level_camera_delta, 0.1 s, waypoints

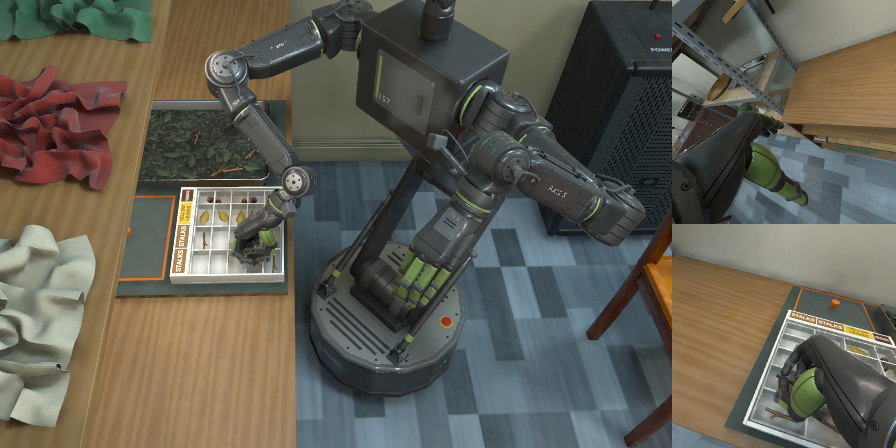R -131 1195 874, 2 89 -46, -100 2 0, 0, tips 18 36 106, 19 53 107, 7 44 66, -10 41 60, -22 41 54. L 182 846 616, 0 100 0, 73 0 69, 96, tips 15 12 123, 21 -106 124, 4 -106 125, -13 -107 122, -28 -104 102. Base. Camera 1231, 4 77 64, 100 -5 0

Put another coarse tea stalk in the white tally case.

R500503500t500500500i500498499m500500500r500500500l501500500 L500500500 B501500500
